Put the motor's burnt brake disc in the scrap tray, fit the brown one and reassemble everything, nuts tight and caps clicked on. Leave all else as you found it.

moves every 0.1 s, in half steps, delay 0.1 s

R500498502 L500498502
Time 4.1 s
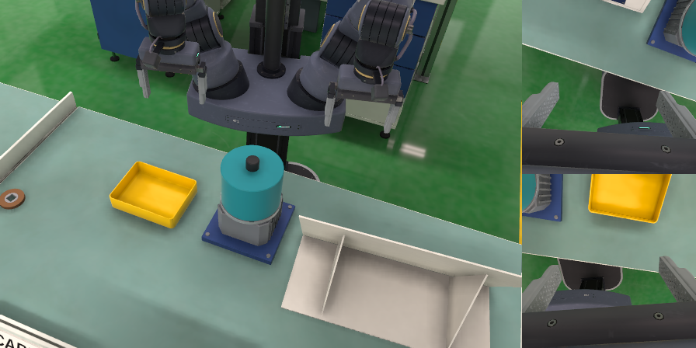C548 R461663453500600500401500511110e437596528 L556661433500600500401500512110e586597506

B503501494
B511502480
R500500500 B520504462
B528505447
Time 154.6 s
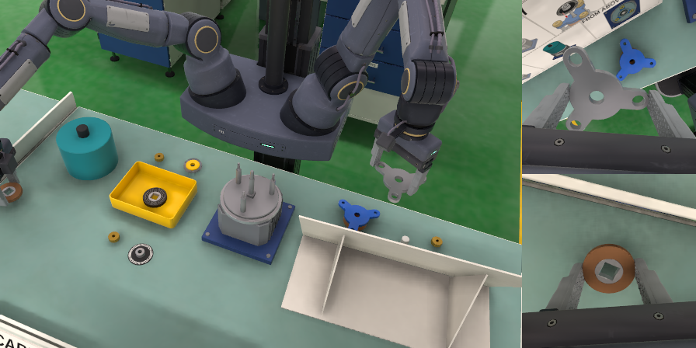C548 R362718431500600500505500600055e397638498 L574674410501600500437500578086e578594486

R570428495
R590436494500496500500
R600446493500496500500
R604450493500494498500
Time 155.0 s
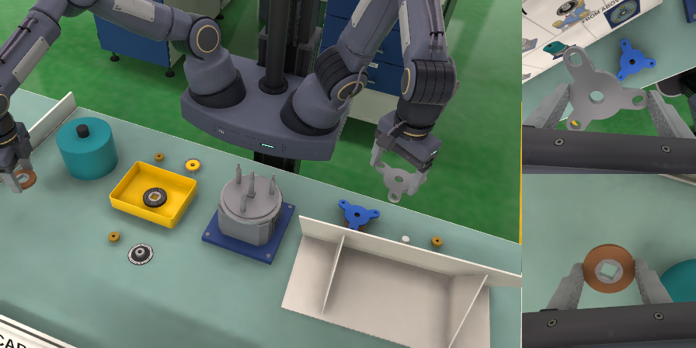C548 R379705429499600500502500600055e404626501 L574674410500600500437500578086e578594486

R606456493e529462508
R606460493500496500500e528468504
R608464493500496500500
R608464493500496500500
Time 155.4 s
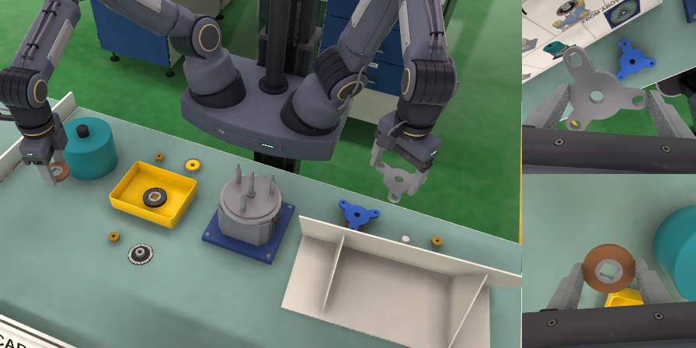C548 R402697427500600500499500600055e411618503 L574674410500600500437500578086e578594486

R606466491500496498500
R610468491500494498500
R608470493
R608472493500496500500e527488484
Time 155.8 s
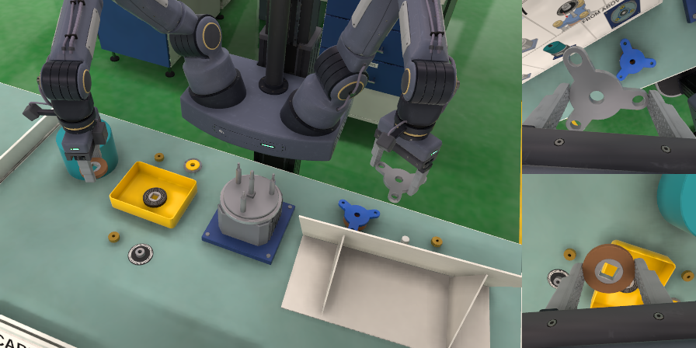C548 R424690425500600500496500600055e418613501 L574674410500600500437500578086e578594486

R610472493500496500500e529492478
R610474493500496500500e530494474
R610476493500496500500
R608476493500494498500
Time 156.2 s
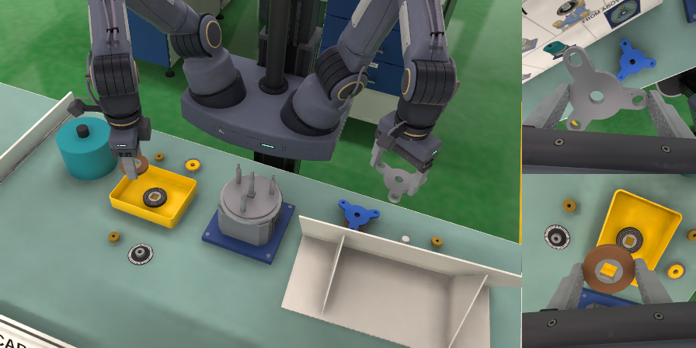C548 R447685423499600500493500600055e424611497 L574674410500600500437500578086e578594486

R612476493
R610478491500496500500
R608480491500496500500
R610480493500496500500e547508459
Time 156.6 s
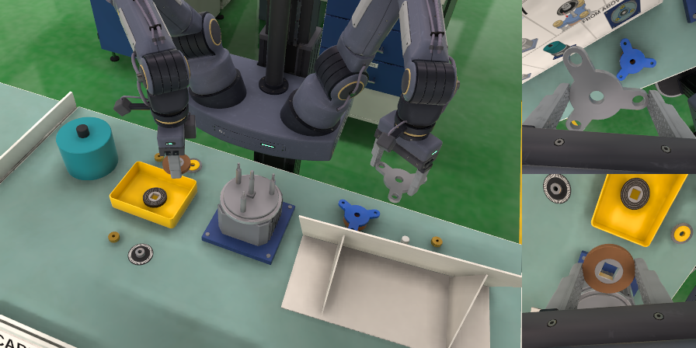C548 R470681421500600501489499599055e434610489 L574674410500600500437500578086e578594486

R612480493500496500500
R610484493500494500500
R600488493
R588492494498496498500
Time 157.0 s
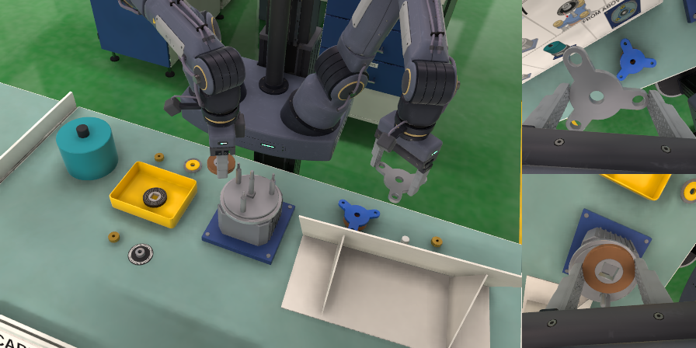C548 R490678419499600501486499599055e443612483 L574674410500600500437500578086e578594486

R566496498498496498500
R548502499498496498500
R526502500
R508500501500498500500
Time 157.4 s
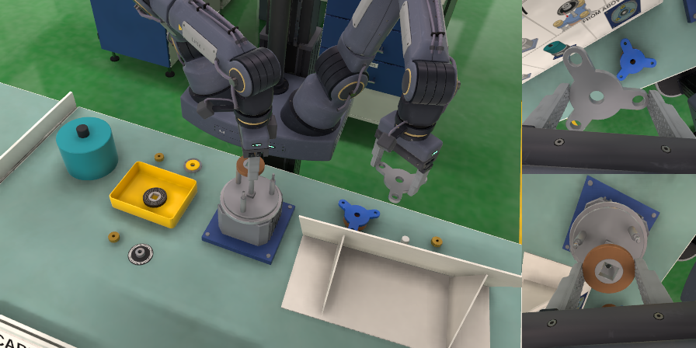C548 R504678418500600500484500599055e453614478 L574674410500600500437500578086e578594486

hold
hold
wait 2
R498504502
R498512502
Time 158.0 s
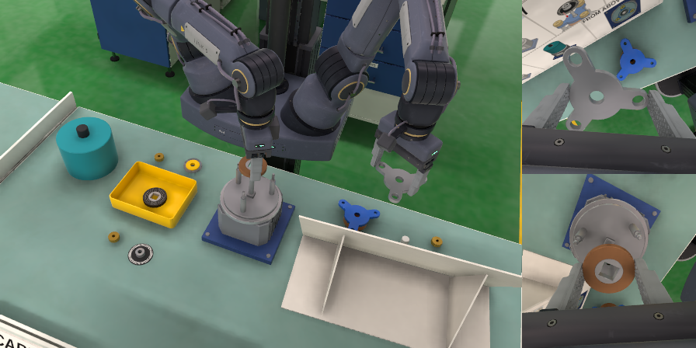C548 R504678418500600500483500599055e453614478 L574674410500600500437500578086e578594486

R496524502e491510493
R496532504
R498544502
R500552502
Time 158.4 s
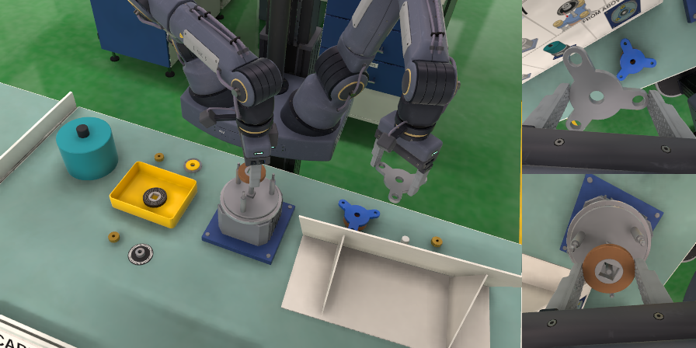C548 R504685418500600500483500599055e452616476 L574674410500600500437500578086e578594486

R500558502
R498556504
R498546504
R498534502
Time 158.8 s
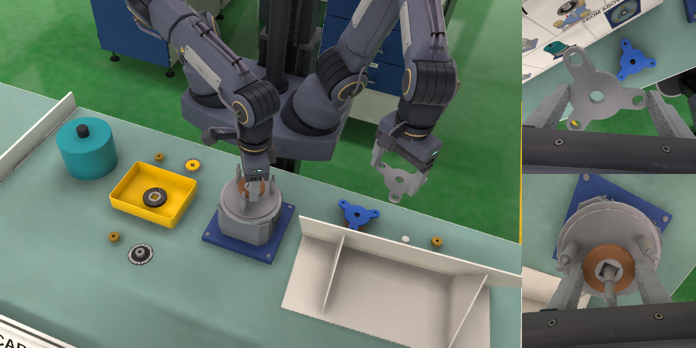C548 R504697418500600500483500599055e452618474 L574674410500600500437500578086e578594486

R500522502
R498514502
R498506502
R498502502
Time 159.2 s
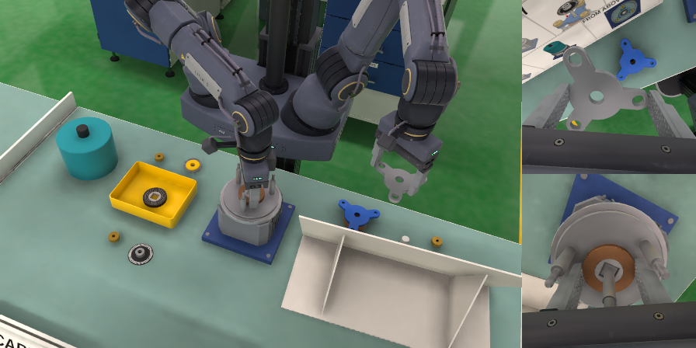C548 R504700418500600500483500599055e452619473 L574674410500600500437500578086e578594486

hold
hold
R498502502500500500512
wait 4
R498502502
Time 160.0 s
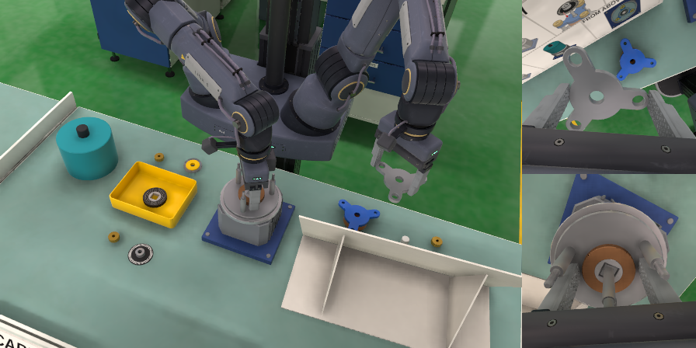C548 R504700418500600500483500599067e452619473 L574674410500600500437500578086e578594486

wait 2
R498482502e494500500
R498458504e494494506
R498432504
R500420504 L494496504
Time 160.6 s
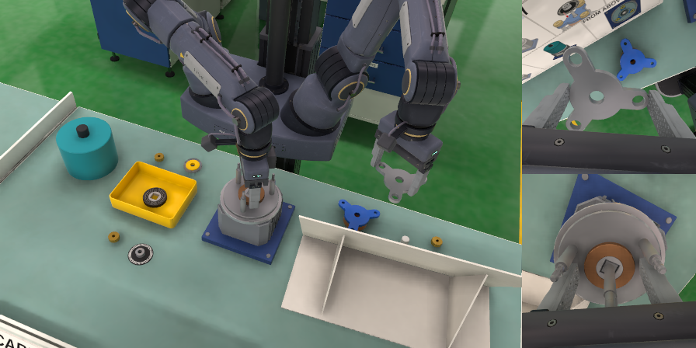C548 R504695418500600500484500599067e451618474 L574674410500600500437500578086e578594486

R500410502 L476496508
R496416506500498500495 L453496509
R478438526500486500500 L429496511
R459468549500472500500 L413496514
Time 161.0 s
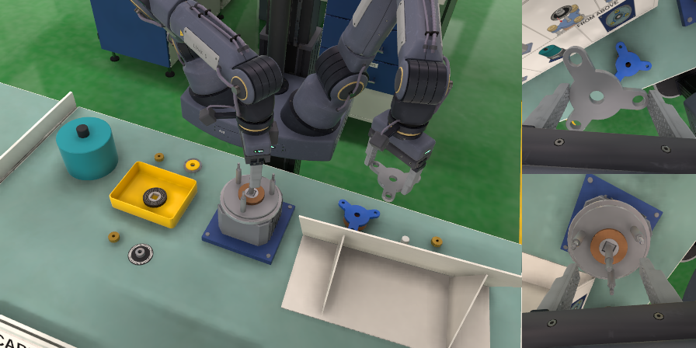C548 R503677419500600500482500598067e451613479 L568674411500600500437500578086e577594486

R440498566500466500500e435476550 L399496519e464492496
R437518576500464500500e430480555 L393494519
R435532577500464500500 L391496517
R437538576500462500500 L391498517
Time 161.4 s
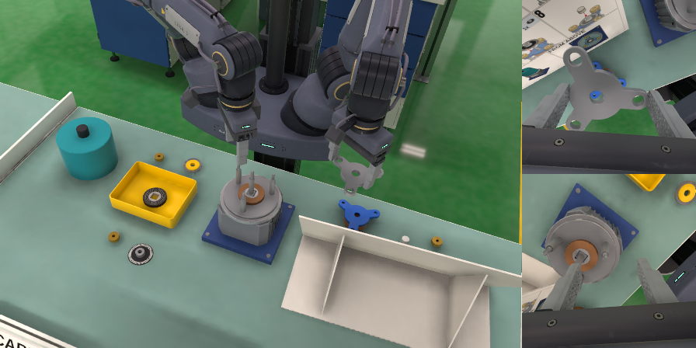C548 R491678432500600500458500591062e438608492 L547673414501600500437501578086e569593486

R441544572502464500500 L395498517
R441550574502464500500 L393498517
R443554570500464500500 L393500517
R444558566500464500500 L395502517e426504497
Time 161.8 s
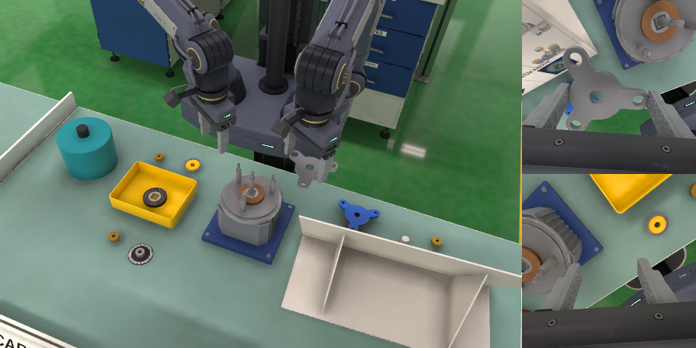C548 R479688447500600500436500577062e429605505 L524674417501600500437501577086e556592484

R448564562500464500500 L405504514e428506499
R454570557502464500500 L415508514
R463570547500464500500e472514508 L437512510
R474566534500464502500 L460514507
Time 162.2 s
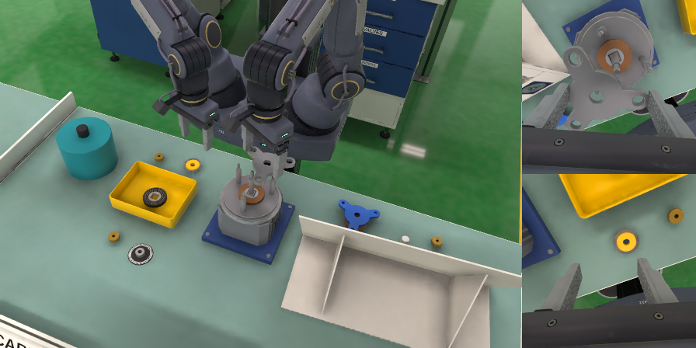C548 R469700458501600500420500560062e424605511 L507675420501600500437501578086e545593484

R485558521500464500500 L482508503
R495544510500468500500 L496502502
R498524506500480500500
hold
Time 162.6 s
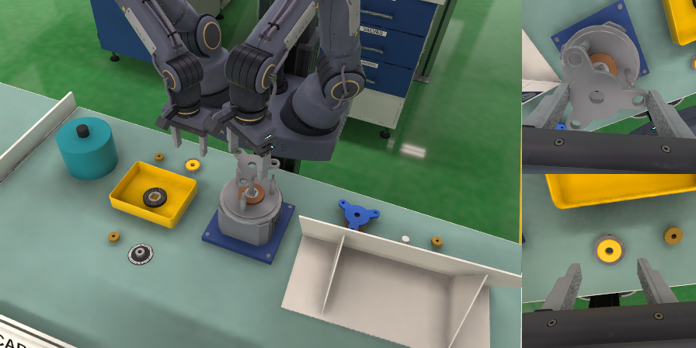C548 R465713463500600500407500536062e420609507 L501678420500600500437500578086e541594484

hold
hold
R502500500
hold
